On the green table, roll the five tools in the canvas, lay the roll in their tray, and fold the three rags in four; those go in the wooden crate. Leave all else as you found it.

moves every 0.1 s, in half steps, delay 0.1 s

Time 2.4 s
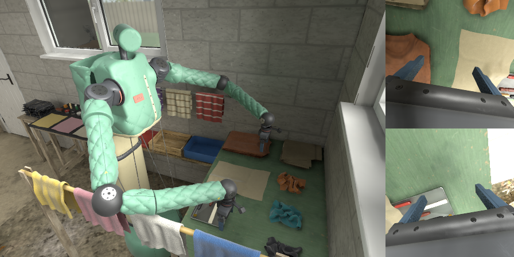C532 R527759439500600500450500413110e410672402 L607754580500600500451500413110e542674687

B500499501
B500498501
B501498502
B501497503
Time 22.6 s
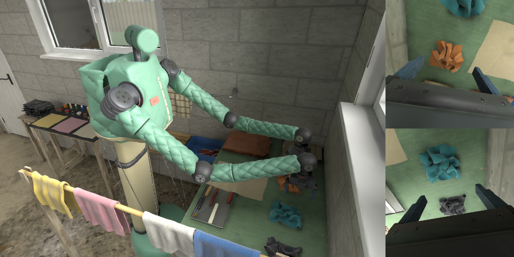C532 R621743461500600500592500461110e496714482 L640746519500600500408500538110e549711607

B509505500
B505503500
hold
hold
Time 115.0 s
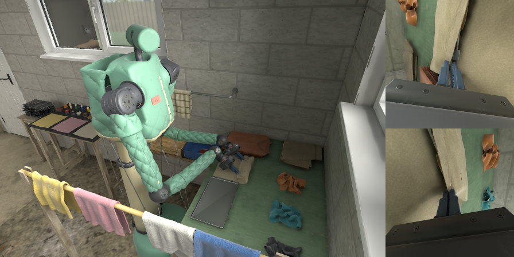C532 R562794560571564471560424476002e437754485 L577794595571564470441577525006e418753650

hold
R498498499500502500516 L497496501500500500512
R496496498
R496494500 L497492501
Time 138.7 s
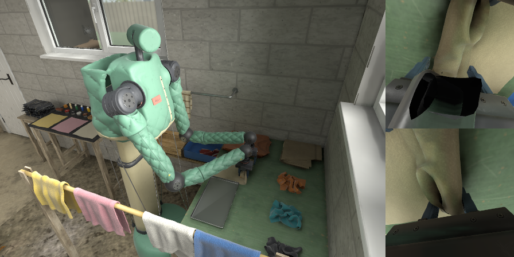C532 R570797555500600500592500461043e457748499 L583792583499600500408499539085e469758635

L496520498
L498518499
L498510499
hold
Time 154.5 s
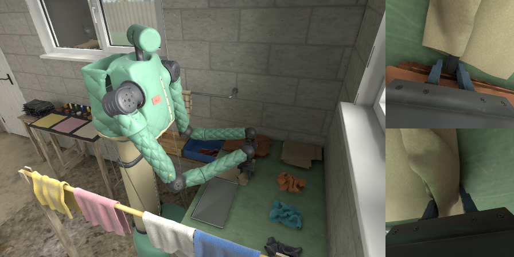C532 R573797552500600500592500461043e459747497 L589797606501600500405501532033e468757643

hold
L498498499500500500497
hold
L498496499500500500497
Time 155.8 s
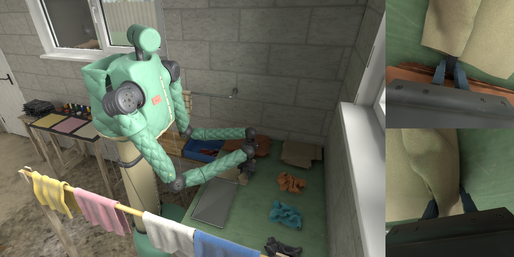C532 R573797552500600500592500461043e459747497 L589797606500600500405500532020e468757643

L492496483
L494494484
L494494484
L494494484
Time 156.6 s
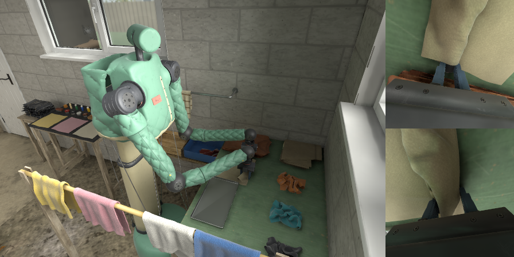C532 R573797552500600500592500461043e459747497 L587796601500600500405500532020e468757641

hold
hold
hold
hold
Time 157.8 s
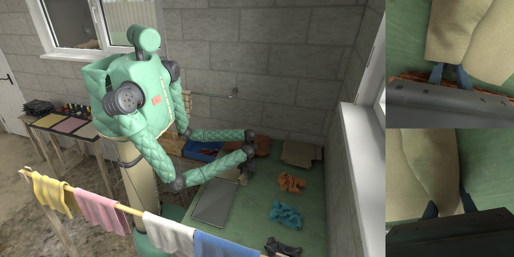C532 R573797552500600500592500461043e459747497 L587796600501600500405501532029e467757640

L503498514
L505498518
L505498518
L503496512
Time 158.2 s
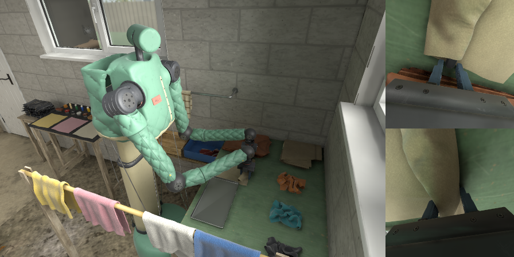C532 R573797552500600500592500461043e459747497 L588797604500600500405500532029e468757642

L498496504
hold
hold
L498496499500500500497
L498496499500500500496
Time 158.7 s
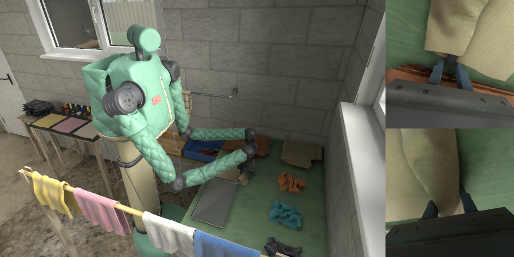C532 R573797552500600500592500461043e459747497 L588797605501600500405501532029e468757642

hold
L498496499500500500497
hold
L498498499500500500497
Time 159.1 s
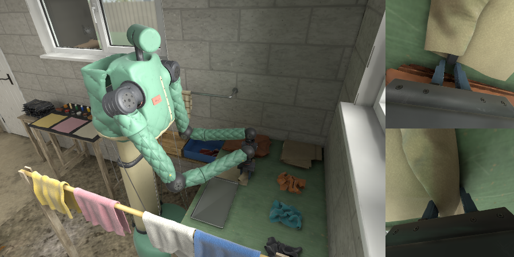C532 R573797552500600500592500461043e459747497 L588797605500600500405500532022e468757642

hold
L498496499500500500497
hold
L498496499500500500497
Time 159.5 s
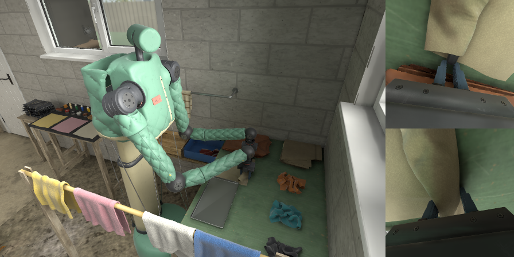C532 R573797552500600500592500461043e459747497 L588797605500600500405500532016e468757642

hold
hold
L496496498500500500497
hold
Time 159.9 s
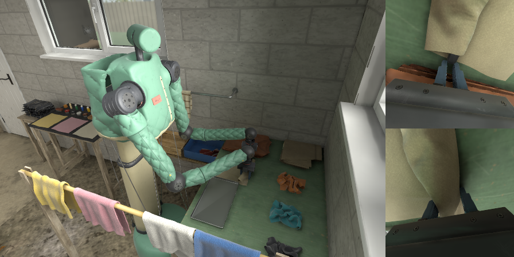C532 R573797552500600500592500461043e459747497 L588797605500600500405500532011e468757642

L498498499501500498497
hold
L497496501500500500497
hold
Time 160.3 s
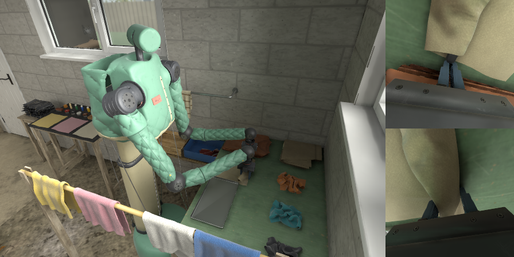C532 R573797552500600500592500461043e459747497 L588797605501600500405501532000e468757643

L498496499
hold
L497496497
L493496491
L492494483500502500500
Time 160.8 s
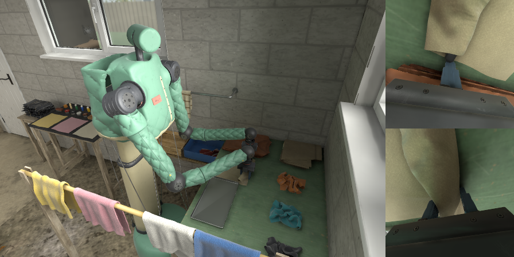C532 R573797552500600500592500461043e459747497 L588797605500600500405500532000e468757642

L493496482
L495496482500502500500
L492496483500502500500
L492496483
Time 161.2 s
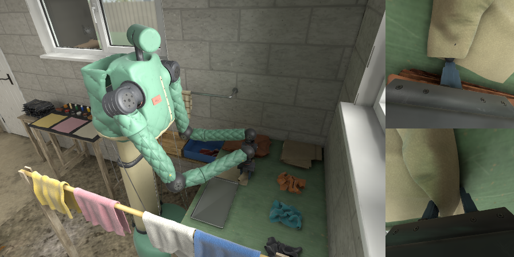C532 R573797552500600500592500461043e459747497 L587797602500600500406500533000e468757641

L493496482500502500500
L493496482
L491496481500502500500
L491496485
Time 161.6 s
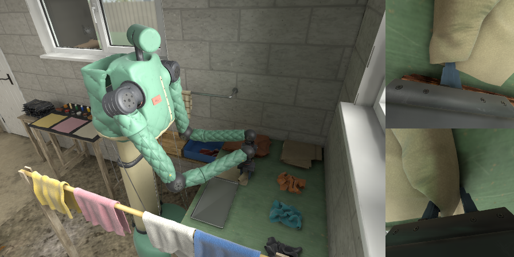C532 R573797552500600500592500461043e459747497 L586796598500600500406500535000e468757640

L495496491
hold
L498498499
hold
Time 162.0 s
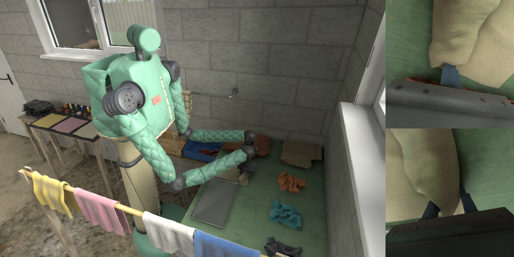C532 R573797552500600500592500461043e459747497 L586796596500600500406500535000e468757640

hold
hold
L504496517
L510494533e513496510
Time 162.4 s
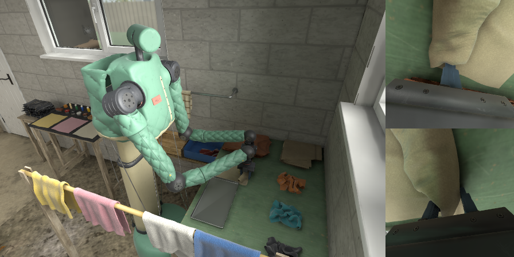C532 R573797552500600500592500461043e459747497 L586796597500600500406500535000e468757640

L511492535e513496510
L507490525e514496508
L500486515501502498500e512498507
L495480507501504498500
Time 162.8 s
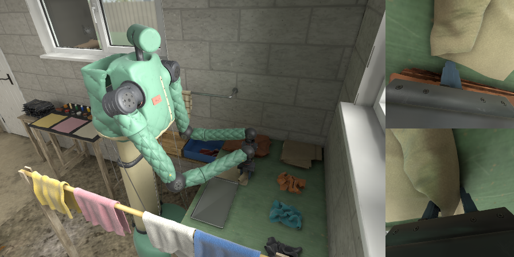C532 R573797552500600500592500461043e459747497 L588795603500600500406500535000e468757642

L492468503
L490458502500502500500
L489450504500504500500
L488448503
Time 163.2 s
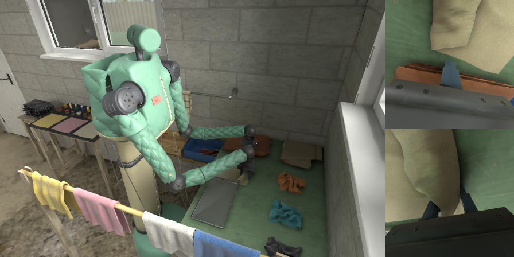C532 R573797552500600500592500461043e459748497 L586789604500600500407500537000e468756644

L490464502
L496484500
L498496499
hold
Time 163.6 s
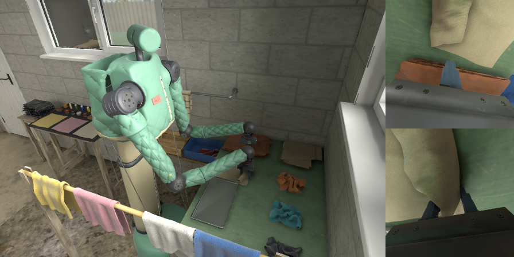C532 R573797552500600500592500461043e459748497 L585783604500600500408501539000e469756646

hold
hold
R498496499500500500517
hold
hold
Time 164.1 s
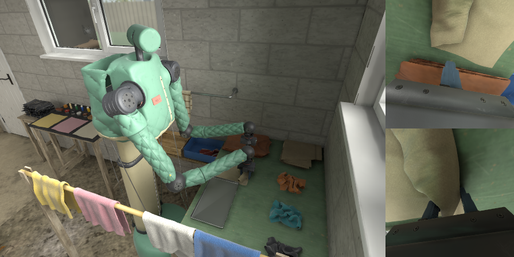C532 R573797552500600500592500461044e459747497 L586783604500600500408500538000e469756646

hold
hold
R496498498
hold
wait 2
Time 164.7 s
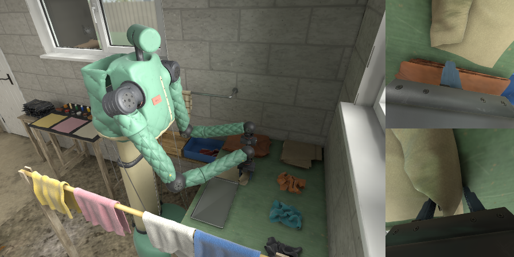C532 R573797552500600500592500461060e459747497 L586783604500600500408500539000e469756646

R498478499 L494492493500500500540
R498460499 L492488488499500497540e504502486
R498452499 L490486483499500497540e501502483
R497456497 L489488484499500497540
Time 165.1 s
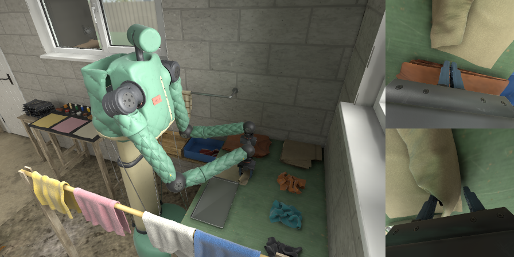C532 R573793552500600500592500461060e459747497 L585782603501600499408501538015e468756645

R497458497 L489488484499500497534
R498462499 L488488486
R497468501 L488490488
R497470501 L486490487499500497500
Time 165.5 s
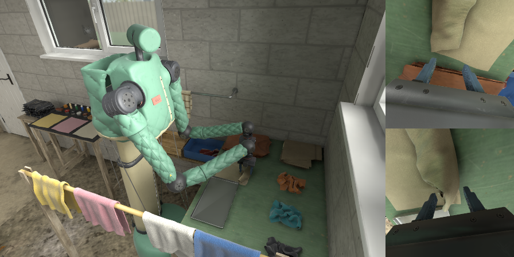C532 R573784552500600500592500461060e460746496 L583780600502600499408503538060e467757644

R489474504498500495500 L483488488498500495500
R478476510496500489500 L480488491497500492500
R462478518495500487500 L476488496498500490500
R448478525497500488500 L470488498496500489500
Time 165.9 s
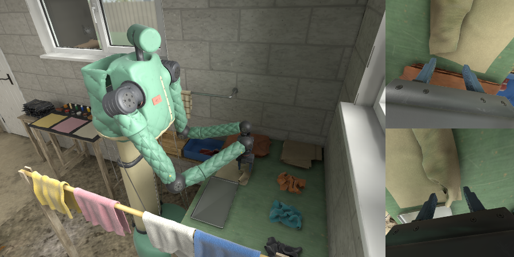C532 R569780554506600498592494461060e457748495 L579779598507600497408508538060e461757644

R436484533496500489500 L466490498495500491500e464502502
R434488532496500489500 L468490499497500492500e465502500
R455492524 L478494501498500495500
R483496508499500497500
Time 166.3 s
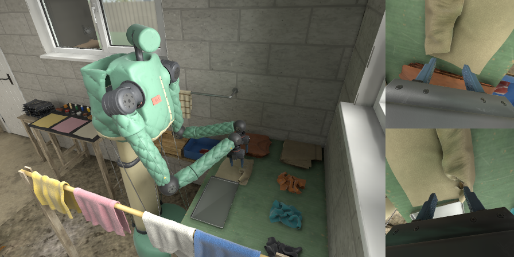C532 R558777560513599495591486462060e449751495 L574777598513599495409514538060e454757645

hold
L501498498
R498496499
hold
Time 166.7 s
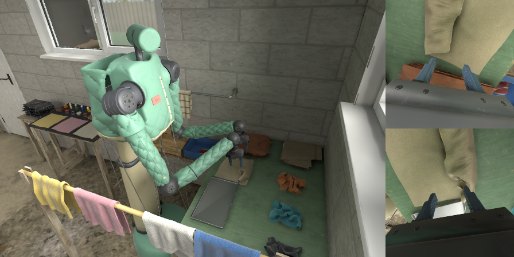C532 R558777560513599495591486462060e448752495 L574777598513599494409514538060e453757645

R494494499 L494496499
R494496499 L494496499
hold
hold
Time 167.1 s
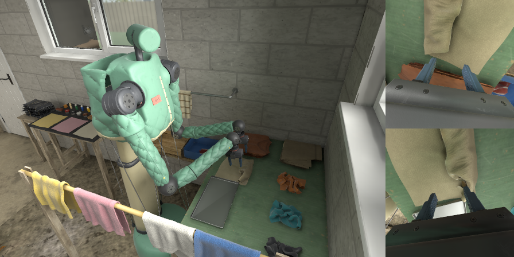C532 R557777560513599495591486462060e448752495 L573777598513599494409514538060e453757646

hold
R477506508500500500497 L481506505502500501497
R454516515501500503500 L460516511
R442522519 L450520515501500503500
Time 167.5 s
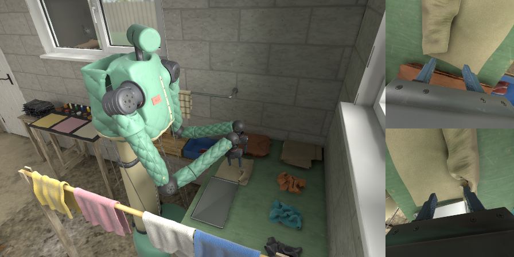C532 R553779562512599495592487462057e445753496 L570779600512599495409513538057e449757647

R442520519501500503497 L449520517502500505497e463498510
R444522519502500505500 L452522514e465498507
R445522518502500505497 L452524514503500503497e461496509
R446522518 L456522516501500503500e464494513
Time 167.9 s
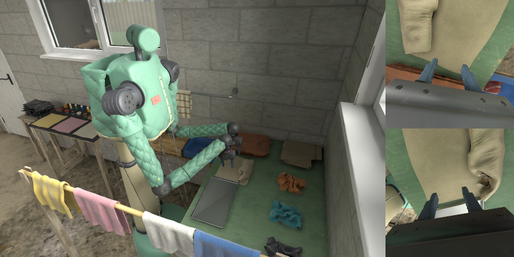C532 R542784566509599496592490462051e436755496 L560784603510599496408510538051e440756650

R446522518501500503497 L454520515500500504497e464494513
R446522520502500505500 L452520514e464492513
R447520516503500503497 L454520515503500503497e467492512
R465512511501500503500 L469514511
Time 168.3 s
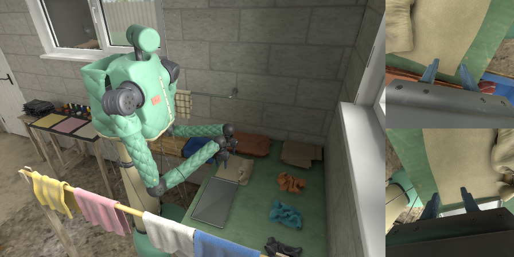C532 R531789570507600497592493462045e428757497 L551789607507600497408508538045e431754653

R487502501500500500497 L488502502502500501497
hold
R499498497500500500497 L501498498500500500497
hold
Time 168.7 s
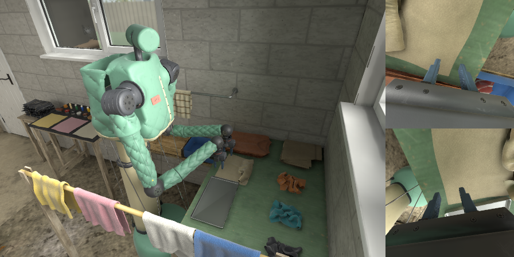C532 R529790570507600497592493462039e427757497 L550790607507600498408507538039e430754653

R497506501502500501497 L496506500500500500497
R496520500503500503500 L493520501501500503500
R496530500502500505500 L490528502502500505500
R496530500502500505500 L493528501502500505500
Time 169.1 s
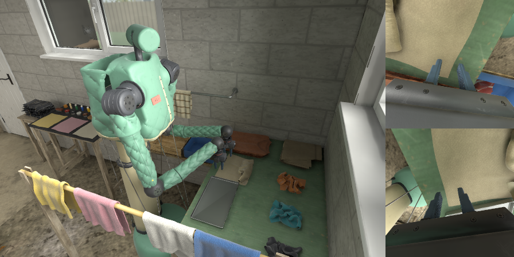C532 R529792571505600498592495461036e427758498 L549793607505600498408506538036e430754653

R496522500 L496522500502500505500
R496516498501500503500 L498516499
R498510499 L498510499
R498506499 L496506498e499502493
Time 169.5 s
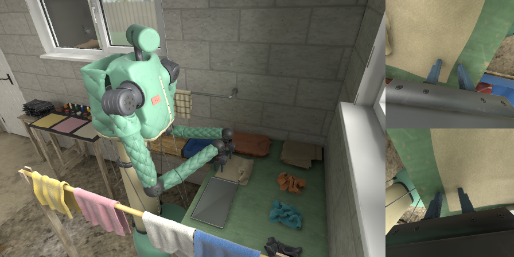C532 R529798571502600499592498461036e426758498 L549798607502600499408502538036e431754653

R498502499 L496502498
hold
hold
R498498499
hold
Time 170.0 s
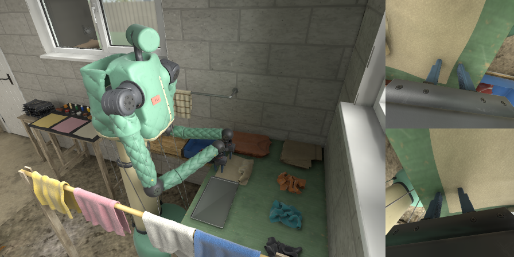C532 R529798571502600499592498461036e426758498 L549798607502600499408502538036e430754653

R498500499
R501500498
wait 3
R498500499500500500497 L498500499500500500497
R498500499500500500496
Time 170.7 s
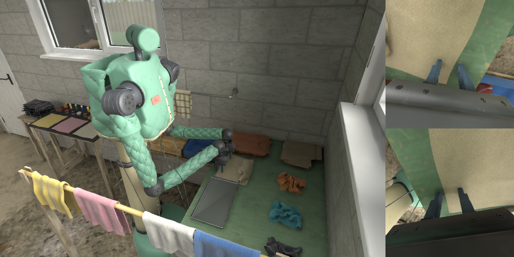C532 R529798571502600499592498461036e427758498 L549798607502600499408502538036e430754653

hold
R496500498500500500497 L498500499500500500497
hold
R496500498500500500497 L496500500500500500497
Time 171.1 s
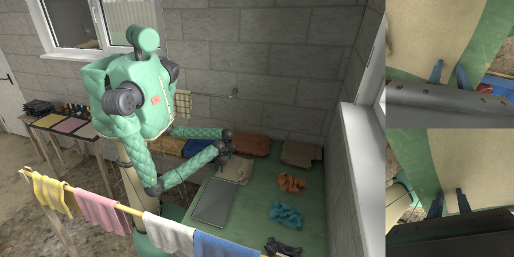C532 R530798571502600499592498461029e427758498 L549798607502600499408502538030e430754653

hold
R496500498500500500497 L496500500500500500497
hold
R496500500500500500497 L498500499500500500497
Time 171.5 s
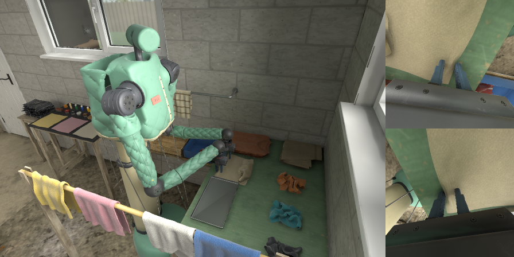C532 R530798571502600499592497461023e427758498 L549798607503600499408503538024e430754653

hold
R496500498500500500497 L498500499500500500497
hold
R498500499500500500497 L496500500500500500497
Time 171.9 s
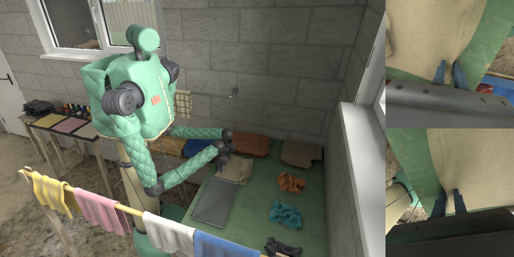C532 R530798571503600499592497461018e427758498 L549798607503600499408503538018e430754653

hold
R496500500500500500497 L496500500502500501497
hold
R496500498502500501497 L498500499500500500497
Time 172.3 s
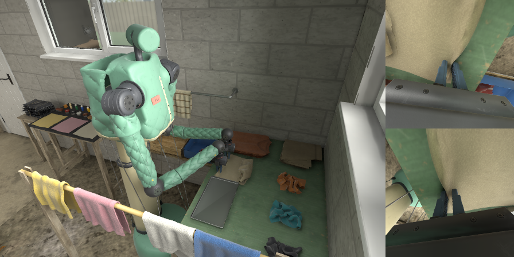C532 R530798571503600499592497461012e427758498 L549798607503600499408503538013e430754653

hold
R496500498500500500497 L497500501500500500497
hold
L498500499500500500497
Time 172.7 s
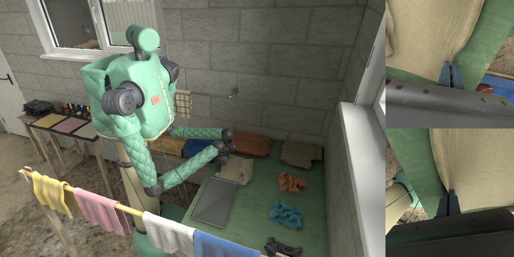C532 R529798571503600499592497461002e426758498 L549798607503600499408503539004e430754653

hold
hold
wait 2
R498494499500500500497 L498492499501500498505
R501486498 L501484498
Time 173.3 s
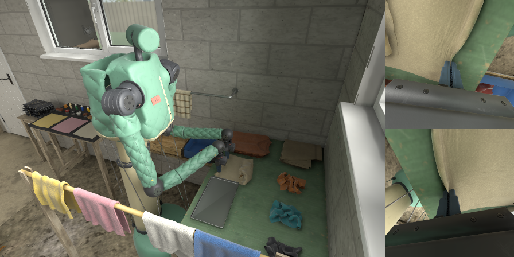C532 R529798571503600499592497461002e427758498 L549798607503600499408503539002e430754653

R503478497499500497500 L503478497499500497500
R504476495499500497505 L503476497
R506476496499500497500 L504476495499500497500
R509476495499500497500 L506474496
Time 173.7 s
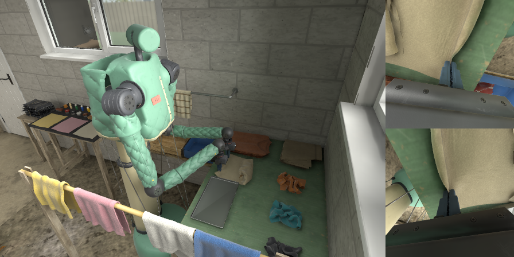C532 R531795570504600498592496461002e428757498 L550794607504600498408504539002e431754653

R509474495499500497500 L509474495499500497500e512504492
R512472492500500496500 L511472494498500495500e513504490
R515470491498500495500 L515472491498500495500e515504491
R517470490498500495500 L517470490498500495500e520504493
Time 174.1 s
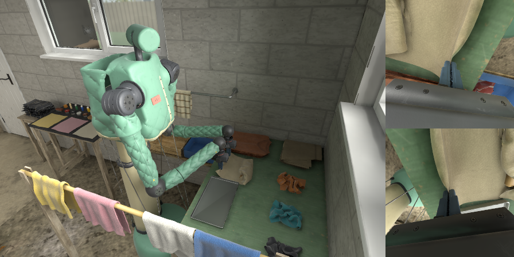C532 R533790569506600498592493461002e430757497 L552789606507600497408507539002e433755652

R520470489498500495500 L517470490498500495500e523504492
R521472487498500495500 L517472490
R523472486498500495500 L520474489500500496500
R525474487 L523476486498500495500
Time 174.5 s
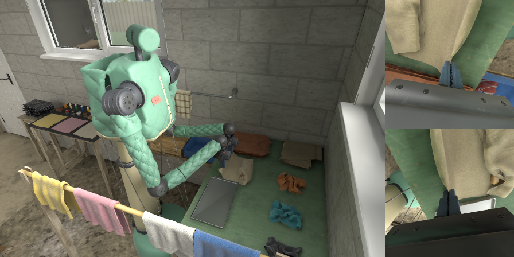C532 R538784567510599496592489462002e434756496 L556784604509599496408510538002e437756651

R526476485499500497500 L523478486
R529478484499500497500 L525480487499500497500
R531480483 L529482484e538506482
R534480482 L531482483e542506479
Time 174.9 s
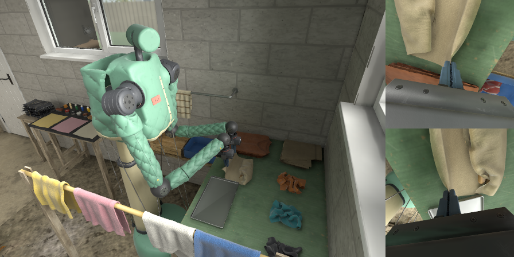C532 R544780564511599495592487462002e439754495 L562780601512599495409513538002e443757649

R536482483499500497500 L531484483e543506481
R537484481 L531486483499500497500e544506484
R536486483 L531488483e539504484
R534490482 L531490483e540502482
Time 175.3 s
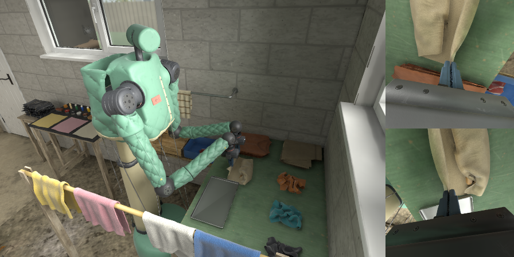C532 R552777560512599494591486462002e445753494 L569778598513599495409514538002e450758645

R530494485 L526494485
R527498483502500501500 L524498484501500503500
R526500485501500503500 L523500486
R526504485501500503500e523492508 L523502486503500503500
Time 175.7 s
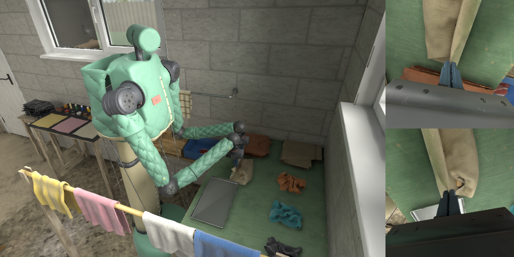C532 R558776557512599495591487462002e449751493 L574777595512599495409513538002e455758643

R526504485501500503500 L523502488
R523504486503500503500 L523502488501500503500
R523504488 L521502487501500503500
R523504488501500503500 L518506488501500503500
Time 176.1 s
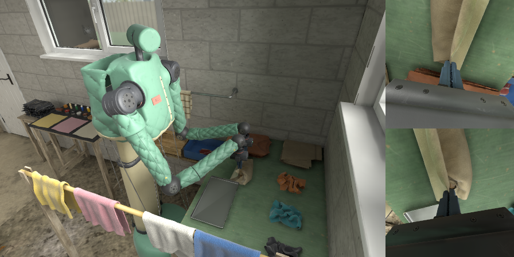C532 R565778554509600496592490462002e453749494 L580779592509599496408510538002e463758640

R521506487501500503500 L518504488501500503500e533500479
R520504489503500503500 L517506490500500504500
R517506490 L517506490503500503500
R519506491501500503500 L517504492503500503500
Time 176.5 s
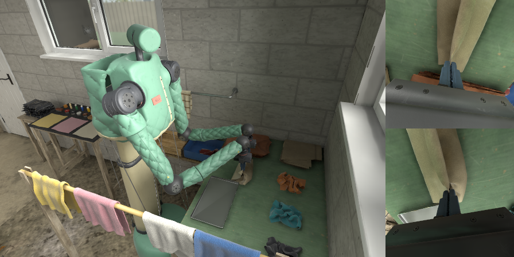C532 R569780552507600497592493461002e456748494 L584780590507600497408508538002e467758638

R515510491500500504500 L514506493
R515508491 L514506493501500503500
R515508491501500503500 L512508492501500503500
R515508491503500503500 L512508492503500503500
